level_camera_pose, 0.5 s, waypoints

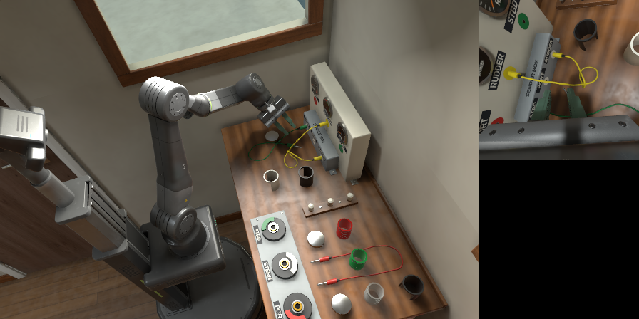R 40 933 839, 53 82 -20, -77 38 -51, 27. Camera 1940, -12 79 60, 99 16 0
R510733460553582480423538449027

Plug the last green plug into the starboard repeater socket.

R508747467563573472457503410027
